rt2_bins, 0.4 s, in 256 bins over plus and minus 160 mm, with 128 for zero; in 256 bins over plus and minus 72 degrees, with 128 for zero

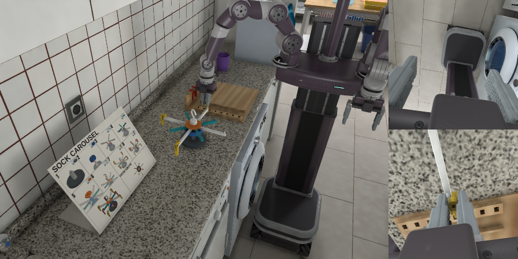R 247 -523 128, 2 0 -100, -5 -100 0, 14. L 383 155 280, 0 0 -100, 0 -100 0, 94. Base. Camera 1531 -48 971, -74 -31 -59, -39 92 0

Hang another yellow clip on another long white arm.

0 129 132 123 128 128 128 255 128 128 128 128 128 128 0 128 128 128
